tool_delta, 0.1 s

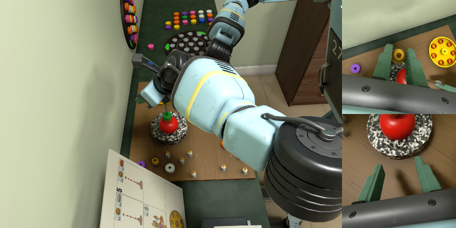R 12 647 575, -50 73 -47, -69 -1 73, 48. L -120 488 478, -58 73 36, 53 0 85, 21. Base. Camera 1535, -6 77 64, 100 8 0

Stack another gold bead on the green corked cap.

R500500500 L523530477500500500479 B500500500
